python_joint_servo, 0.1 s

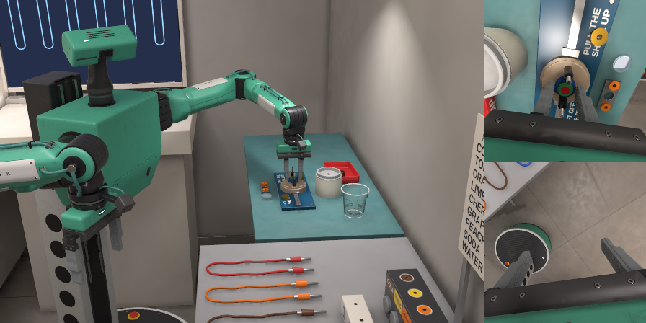R joints 12 109 1 106 112 -97 15, 424 -549 255, 0 0 -100, 0 -100 0, 110. L joints 98 67 -101 112 91 -86 -22, 525 369 60, 0 0 -100, -91 -41 0, 33. Torso joints 567. Base. Camera 1022 -1252 812, -36 85 -38, 92 38 -2
right.servo_j([0.204, 1.903, 0.025, 1.844, 1.952, -1.702, 0.270])
right.gripper.move(0.110)
left.servo_j([1.707, 1.173, -1.756, 1.948, 1.594, -1.493, -0.380])
left.gripper.move(0.033)
torso.move(0.567)
base.move(0.000, 0.000, 0.000)

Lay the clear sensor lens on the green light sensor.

right.servo_j([0.206, 1.903, 0.024, 1.844, 1.951, -1.702, 0.270])
left.servo_j([1.720, 1.173, -1.744, 1.949, 1.607, -1.513, -0.379])
